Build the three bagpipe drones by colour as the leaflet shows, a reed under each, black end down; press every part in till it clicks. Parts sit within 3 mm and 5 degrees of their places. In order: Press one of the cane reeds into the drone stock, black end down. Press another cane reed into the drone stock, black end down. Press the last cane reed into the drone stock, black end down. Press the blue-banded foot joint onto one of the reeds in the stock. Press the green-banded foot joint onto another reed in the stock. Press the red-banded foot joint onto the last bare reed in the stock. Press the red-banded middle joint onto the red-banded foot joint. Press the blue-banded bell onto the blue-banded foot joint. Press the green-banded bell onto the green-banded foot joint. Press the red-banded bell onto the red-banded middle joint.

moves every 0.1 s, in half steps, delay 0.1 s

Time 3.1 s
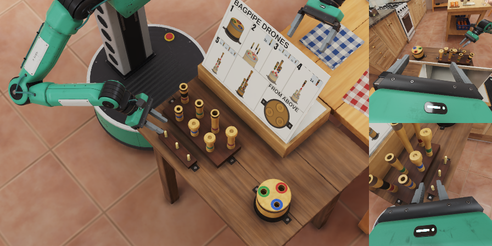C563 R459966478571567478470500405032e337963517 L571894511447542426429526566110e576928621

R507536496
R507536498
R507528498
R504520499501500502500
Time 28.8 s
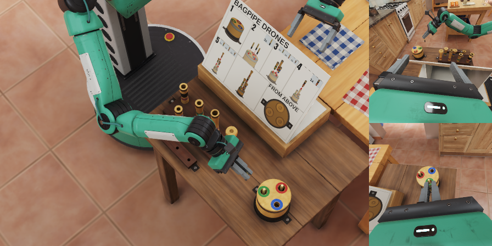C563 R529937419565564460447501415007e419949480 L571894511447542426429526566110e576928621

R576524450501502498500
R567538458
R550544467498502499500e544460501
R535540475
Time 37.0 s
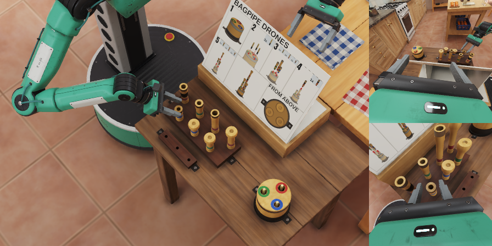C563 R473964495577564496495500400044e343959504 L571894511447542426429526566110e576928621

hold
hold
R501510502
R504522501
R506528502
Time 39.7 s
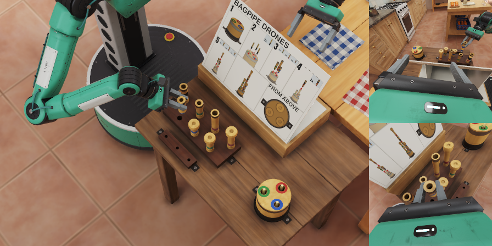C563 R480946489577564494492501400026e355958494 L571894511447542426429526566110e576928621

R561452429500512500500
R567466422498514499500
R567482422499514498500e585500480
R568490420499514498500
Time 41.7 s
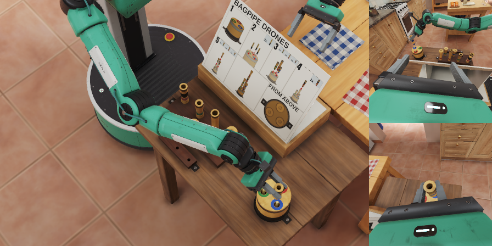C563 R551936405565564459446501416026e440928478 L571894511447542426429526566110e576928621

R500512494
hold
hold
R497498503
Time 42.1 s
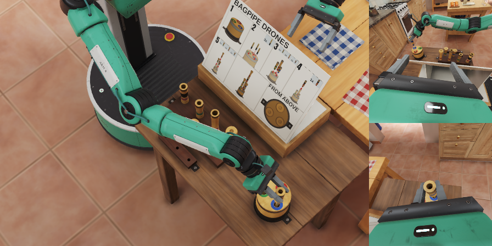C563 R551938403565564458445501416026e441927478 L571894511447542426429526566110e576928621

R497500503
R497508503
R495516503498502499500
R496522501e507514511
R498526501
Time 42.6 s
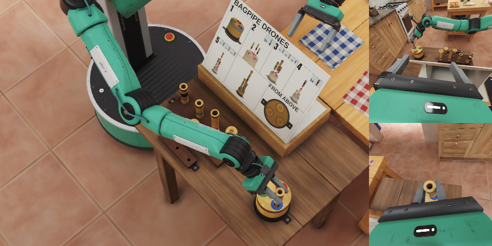C563 R551941404565563457445500417026e441928479 L571894511447542426429526566110e576928621

R499530504
R498530501
R496528501
R496528501
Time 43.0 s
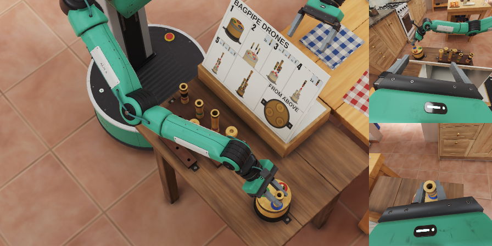C563 R551948404565563457445500417026e441932480 L571894511447542426429526566110e576928621

R496530501502500501500
R498528501503500503500
R498532501505500506500
R496540501
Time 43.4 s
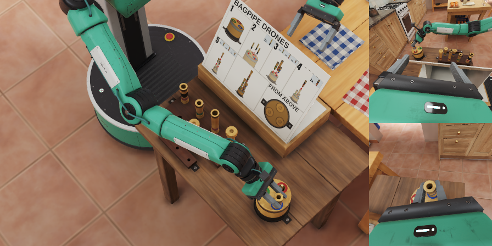C563 R551951404565563457445500417026e441933481 L571894512447542426429526565110e576928621

R496546501507500506500
R496550499
R496552499506502508500
hold
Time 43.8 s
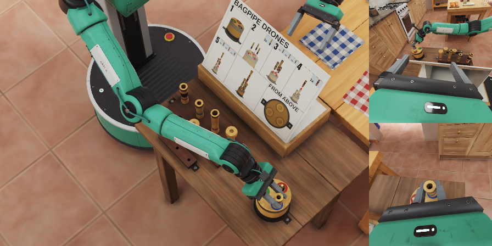C563 R551952404565563457445500417026e442932481 L571894512447542426429526565110e575928621

hold
R496530501505500506500
R498512501501500502500
R497502503500500500500
R497494503
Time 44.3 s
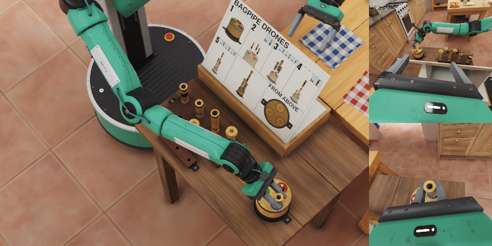C563 R551952404565563458445500417026e441933481 L572894511447542426429526566110e576928621

R497492503
hold
hold
hold
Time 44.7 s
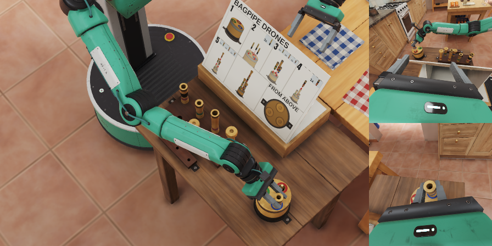C563 R551952404565564458445500417026e441933481 L572894511447542426429526566110e576928621

R497492503501500498511
hold
R497494503
hold
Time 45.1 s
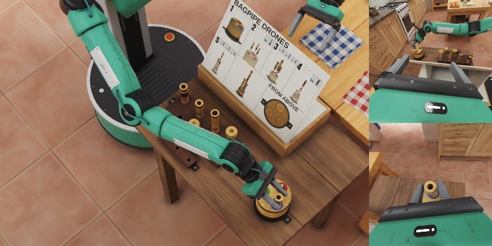C563 R551950404565563458445501417037e440933480 L571894511447542426429526566110e576928621

hold
hold
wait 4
R496498501
hold
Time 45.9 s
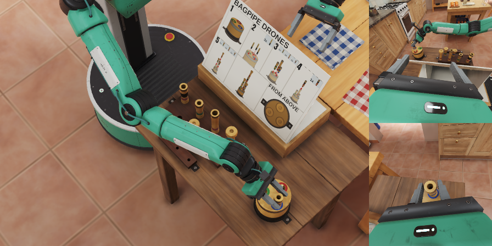C563 R551951404565563458445501417037e440933481 L571894511447542426429526566110e576928621

hold
hold
R494476505
R487454509
R461446524
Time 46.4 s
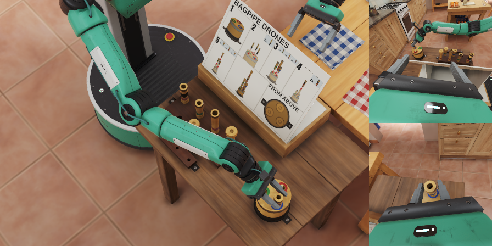C563 R551949404565563458445501417037e440933480 L572894511447542426429526566110e576928621

R435454543500498500500e440540490
R421460555500496500500e431548494
R421462562500494500500
R426468565500492500500
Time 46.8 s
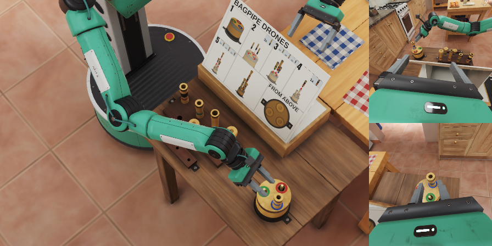C563 R539939412565563458446501416037e427939478 L571894511447542426429526566110e576928621

R426476572500488500507
R429482577501484502500
R432488580501482502500
R437494585502480501500
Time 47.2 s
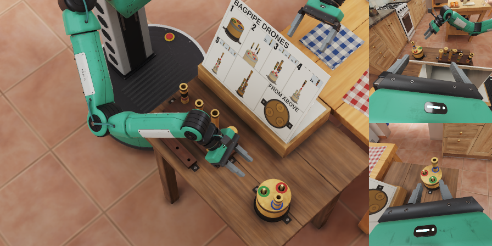C563 R523934428568563464453500412044e411946477 L571894511447542426429526566110e576928621

R439502590502478501500e436528512
R445512592501474502500e439528515
R450518596499470502500
R454522597501470502500
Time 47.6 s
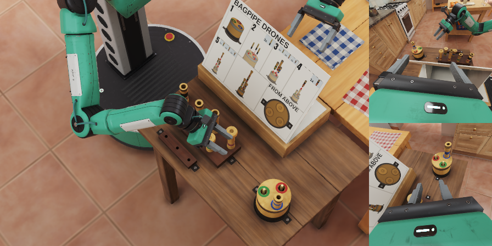C563 R510934447573564475468500405044e396952479 L571894511447542426429526566110e576928621

R454524597501470502500
R454526597502470501500
R456528597502470501500
R458532598501468502500
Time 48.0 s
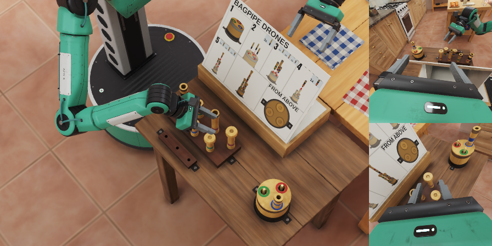C563 R500940468575565492489500401044e382955482 L571894511447542426429526566110e576928621

R459536594501468502500e455516526
R466542586501472502500
R473544575500478500500
R485544558500484500500
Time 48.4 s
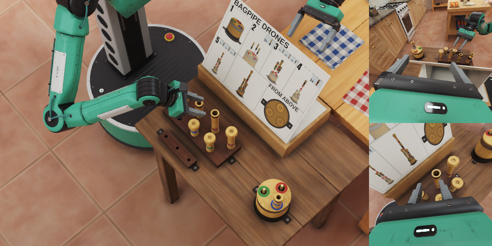C563 R491949490574567510513500401044e369959489 L571894511447542426429526566110e576928621

R492542539502488501500
R500532521
R502520509500498500500
R501510504
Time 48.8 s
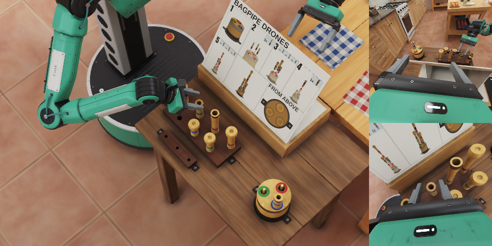C563 R490957497573567516520500402044e366961492 L571894511447542426429526566110e576928621

hold
hold
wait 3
R500498500
hold
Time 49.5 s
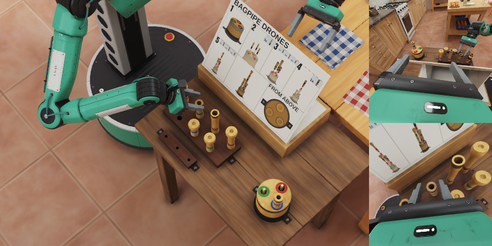C563 R490959497573567516521500402044e366962493 L571894511447542426429526566110e576928621

hold
R499498502
hold
R499500502
R501510502
R506522502
R508526502
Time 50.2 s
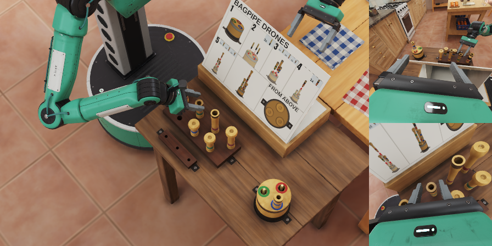C563 R491960497573567516521500402044e366962493 L571894511447542426429526566110e576928621

R507524504
R505520504499500502500
R502514501
R500506500
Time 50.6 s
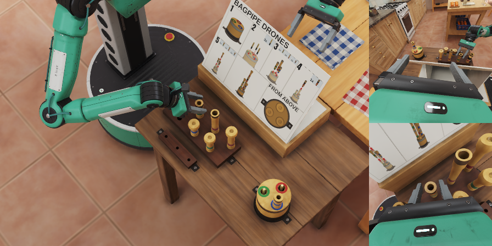C563 R492966498572567516521500402044e367964495 L571894511447542426429526566110e576928621

hold
R499498502500500500460
R499498502500500500460
R499498502500500500462
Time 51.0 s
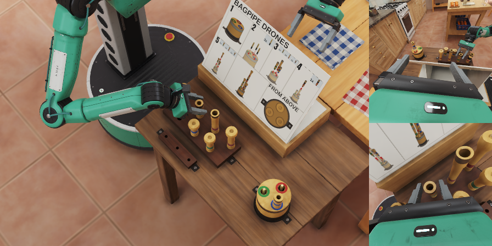C563 R492966498572567516521500402038e367964495 L571894511447542426429526566110e576928621

hold
R498498501
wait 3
R499476502
R499452502
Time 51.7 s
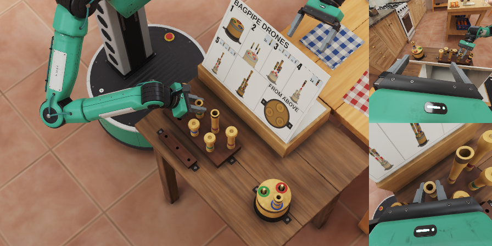C563 R492966498572567516521501402027e367964495 L571894511447542426429526566110e576928621

R500432500
R501418496
R503402489
R506394479501504498500
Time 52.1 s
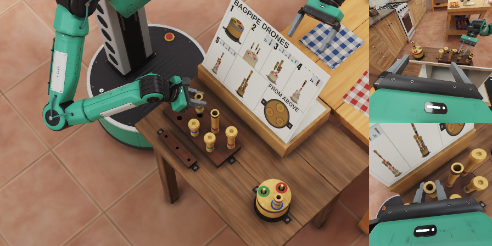C563 R493953497572567515521500402027e372960489 L571894511447542426429526566110e576928621

R512396466501508498500e556466458
R516404453500510500500e560464460
R524418434500514500500
R529436419500516500500
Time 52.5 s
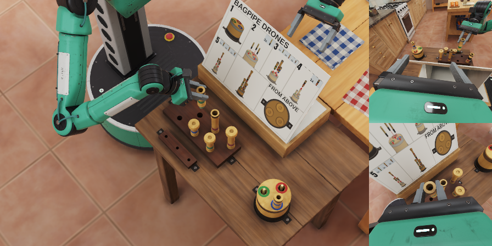C563 R495931489573567512515501401027e383952479 L571894511447542426429526566110e576928621

R533456405498518499500
R534474400498522499500
R536488396499524498500
R537498396499522498500
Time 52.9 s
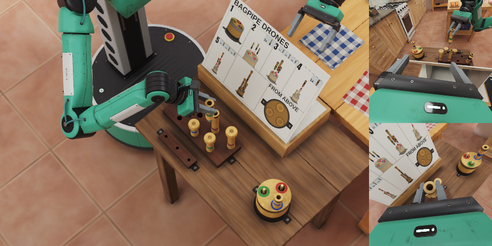C563 R503920469574567502502501400027e392944473 L571894511447542426429526566110e576928621

R537504396498522499500e542488494
R541506398500522500500e549488496
R549510400500520500500
R555514406498520499500
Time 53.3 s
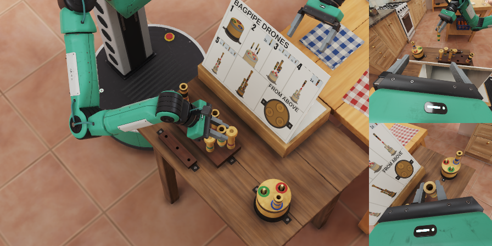C563 R511921446574567490485501401027e400941472 L571894511447542426429526566110e576928621

R562520412498518499500
R567526422498514499500
R572532434498512499500
R572534449498508499500
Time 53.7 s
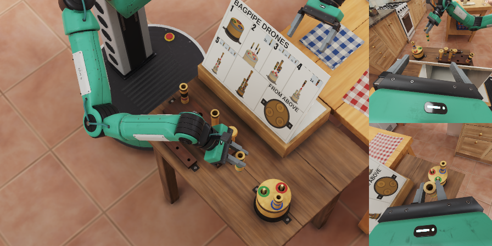C563 R525925426572567481473501404027e413935471 L571894511447542426429526566110e576928621

R563530465498504499500e569486514
R551526478498504499500
R537520488
R521510494
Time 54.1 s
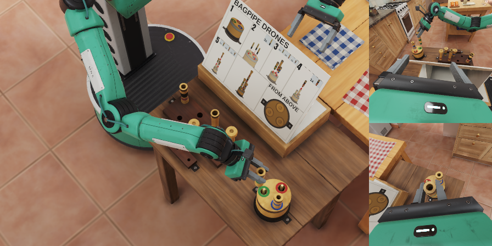C563 R539931417571567478469501405027e427932473 L571894511447542426429526566110e576928621

R509504498
hold
hold
hold
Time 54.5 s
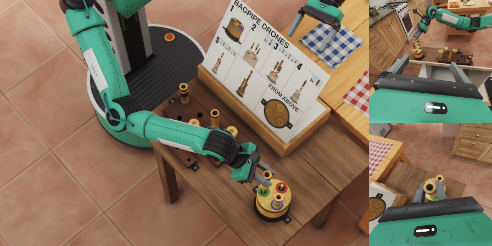C563 R542933415571567477469500405027e430931474 L571894511447542426429526566110e576928621

hold
R496508501
R496518501
R498524501
R498526501
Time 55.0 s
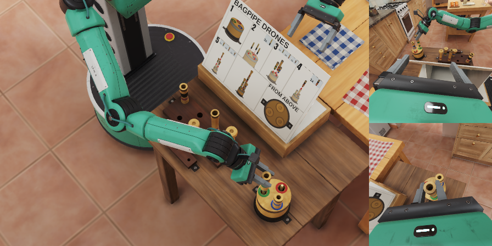C563 R542936415571567477469501405027e429932474 L571894511447542426429526566110e576928621

R498528501
R498528501
R499530502
R499532502
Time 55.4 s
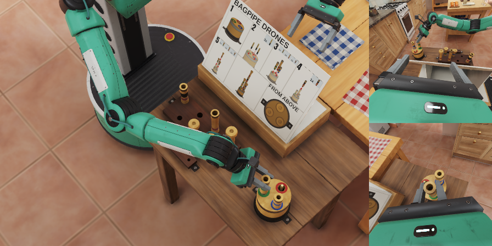C563 R542942415571566477469501405027e428935475 L571894511447542426429526566110e576928621

R498532501501500502500
R498528501
R498528501503500505500
R498538499
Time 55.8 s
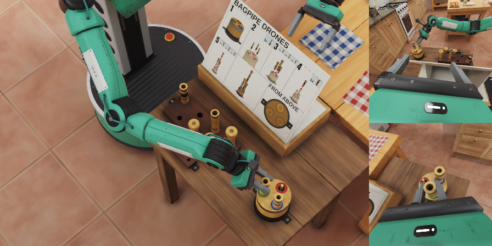C563 R542946415571566477469500405027e428936476 L571894511447542426429526566110e576928621

R498544499504500507500
R496548499
hold
hold
R496528499503500505500
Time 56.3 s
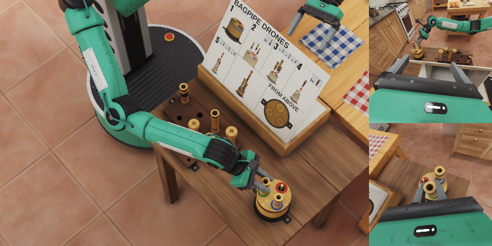C563 R542947415571567477469500405027e429936476 L571894512447542426429526565110e576928621

R496512499501500502500
R498502501
R498494501500500500500
R498492501
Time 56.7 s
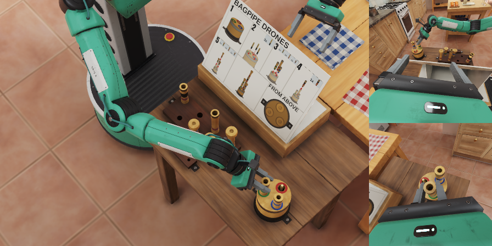C563 R542947415571567477469501405027e428936476 L572894511447542426429526566110e576928621

hold
hold
hold
R498492501500500500510
hold
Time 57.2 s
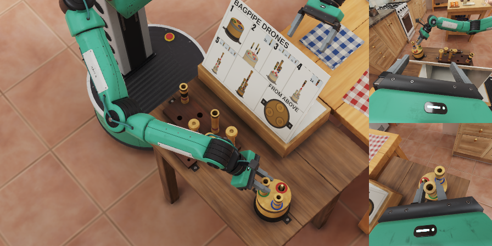C563 R542947415571567477469501405027e428936476 L571894511447542426429526566110e576928621

hold
hold
hold
hold
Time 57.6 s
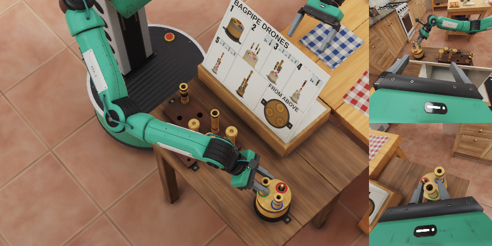C563 R542946415571567477469501405037e428936476 L571894511447542426429526566110e576928621

R497474503e511494503
R494450507
R479438527
R458442550499500498507
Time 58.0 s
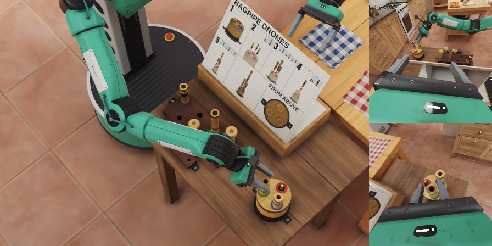C563 R542939417571567477469501405037e428935475 L571894511447542426429526566110e576928621

R447458572499498498500
R444480581500496500500
R444494588500496500500
R444504588501496498500e444544512
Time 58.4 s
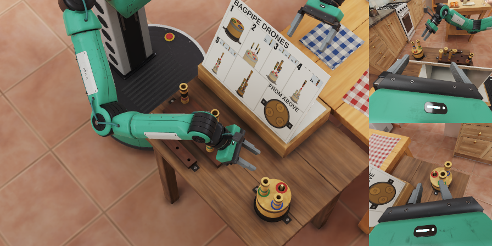C563 R530932432572566478470500405044e417940474 L571894511447542426429526566110e576928621

R444508590501496498500e445544517
R444510590501494498500e445538517
R444510588
R444514588500496500500
